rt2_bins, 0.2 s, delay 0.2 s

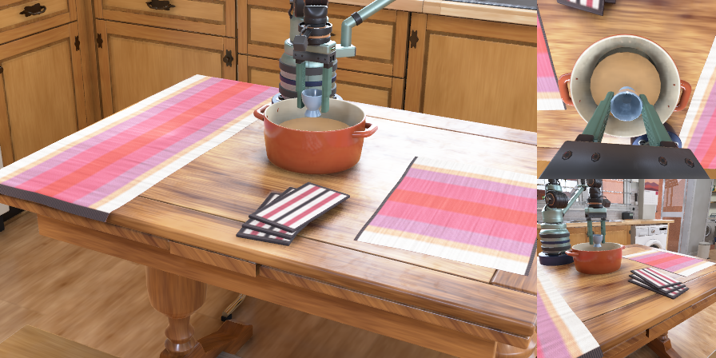R 242 -76 883, 0 0 -100, -73 -69 0, 46. Camera 1793 -658 1458, -87 27 -41, 30 96 0

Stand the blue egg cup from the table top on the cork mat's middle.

0 127 129 121 128 128 128 128
